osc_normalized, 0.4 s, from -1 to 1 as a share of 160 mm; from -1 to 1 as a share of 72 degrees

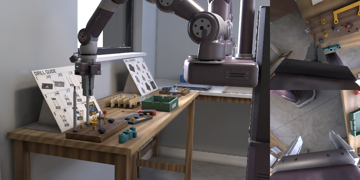R 51 -462 306, 0 0 -100, 96 -27 0, 94. L 530 118 191, 1 1 -100, -51 -86 -1, 11. Base. Camera -82 1331 407, 32 -94 -15, -95 -32 2

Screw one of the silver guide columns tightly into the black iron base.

[0.000, 0.000, 0.000, 0.000, 0.000, 0.000, -1.00, -0.035, -0.064, 0.346, 0.000, 0.001, -0.021, 0.99, 0.000, 0.000, 0.000]
